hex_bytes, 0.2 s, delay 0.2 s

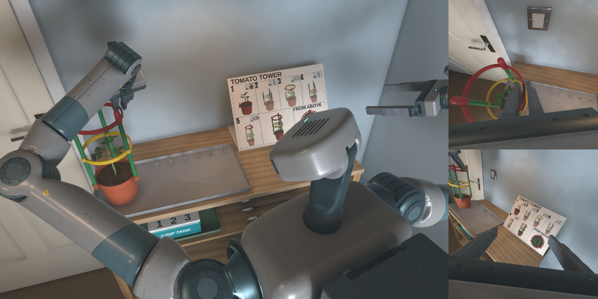R 453 538 878, -69 37 62, 64 -8 76, 128. L -353 528 880, -36 79 50, 82 1 58, 16. Base. Camera 881, -3 63 77, 100 5 0

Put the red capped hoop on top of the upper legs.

8008008008008008000008058516837F28007F1BB2800800800
